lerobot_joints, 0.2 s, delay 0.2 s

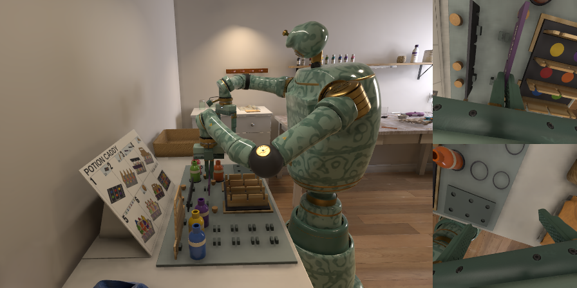R joints 107 53 -95 122 130 -108 69, 414 -214 205, 0 0 -100, 57 -82 0, 110. L joints 67 25 -61 96 112 -134 19, 494 115 105, 1 0 -100, -100 1 -1, 4. Torso joints 308. Base. Camera 470 970 496, -1 -95 -30, -100 1 -3
{"right_j1.pos": 106.7, "right_j2.pos": 52.8, "right_j3.pos": -94.6, "right_j4.pos": 122.1, "right_j5.pos": 129.6, "right_j6.pos": -107.9, "right_j7.pos": 68.7, "right_grip.pos": 100, "left_j1.pos": 67.3, "left_j2.pos": 24.5, "left_j3.pos": -61.1, "left_j4.pos": 96.3, "left_j5.pos": 111.8, "left_j6.pos": -133.9, "left_j7.pos": 19.4, "left_grip.pos": 4, "t1.pos": 307.7, "forward.pos": 0.0, "left.pos": 0.0, "turn_left.pos": 0.0}

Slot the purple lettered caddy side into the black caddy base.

{"right_j1.pos": 106.8, "right_j2.pos": 52.8, "right_j3.pos": -94.6, "right_j4.pos": 122.1, "right_j5.pos": 129.7, "right_j6.pos": -108.0, "right_j7.pos": 68.8, "right_grip.pos": 100, "left_j1.pos": 70.3, "left_j2.pos": 32.9, "left_j3.pos": -69.2, "left_j4.pos": 120.4, "left_j5.pos": 120.9, "left_j6.pos": -133.6, "left_j7.pos": 39.4, "left_grip.pos": 0, "t1.pos": 307.1, "forward.pos": 0.2, "left.pos": -0.1, "turn_left.pos": 0.0}
